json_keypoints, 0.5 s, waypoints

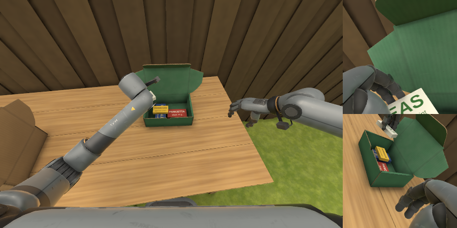R 456 -302 153, 3 4 -100, 70 71 5, 63, tips 17 7 124, 27 87 125, 6 87 125, -16 87 121. L 601 129 142, 13 -21 -97, -85 -53 0, 51, tips 17 -14 124, 27 -81 125, 6 -82 125, -16 -82 121. Base. Head -1 53. Camera 124 -1 641, 60 -1 -80, -1 -100 0
{"right": {"points": [452.6, -307.1, 272.8, 427.0, -331.5, 150.8, 485.6, -272.6, 155.2], "thumb": [16.8, 7.0, 123.8], "index": [27.2, 86.6, 124.7], "middle": [5.6, 86.9, 124.9], "ring": [-16.1, 86.6, 121.1]}, "left": {"points": [585.7, 154.6, 258.4, 571.1, 110.0, 142.4, 631.5, 147.9, 142.1], "thumb": [17.1, -13.8, 123.7], "index": [26.7, -81.4, 124.9], "middle": [5.6, -81.7, 124.7], "ring": [-15.7, -81.9, 121.3]}, "base": [0.0, 0.0, 0.000], "head": [-0.010, 0.931]}

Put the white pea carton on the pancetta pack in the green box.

{"right": {"points": [452.5, -306.9, 272.9, 426.8, -331.5, 150.9, 485.8, -272.2, 155.3], "thumb": [16.9, 6.5, 123.8], "index": [27.1, 86.9, 124.7], "middle": [5.6, 86.7, 124.8], "ring": [-16.2, 86.4, 121.1]}, "left": {"points": [603.5, -7.6, 241.1, 575.0, -38.8, 125.3, 631.3, -37.0, 124.6], "thumb": [17.9, -24.0, 122.6], "index": [25.8, -75.3, 124.6], "middle": [5.6, -77.9, 124.1], "ring": [-15.8, -81.3, 121.2]}}
